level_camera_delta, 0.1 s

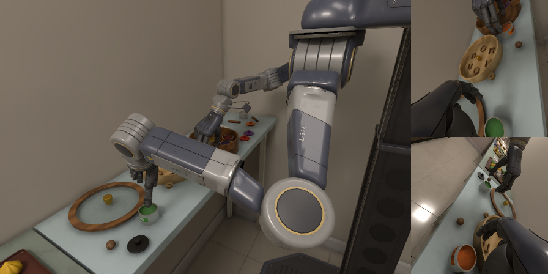R -7 377 760, -11 99 8, -63 0 -78, 73, tips 15 3 124, 23 91 126, 7 91 125, -10 41 66, -21 40 59. L -168 368 508, -14 99 -1, 12 0 -99, 73, tips 15 -3 125, 24 -91 126, 6 -91 125, -10 -40 66, -22 -39 59. Base. Camera 448, -2 39 92, 100 5 0

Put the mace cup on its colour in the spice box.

R500500500500500500501t500500500i500500500m500500500r500500500l499500499 L493510484500500500501t500500500i500500500m500500500r500500500l500500500 B500500500
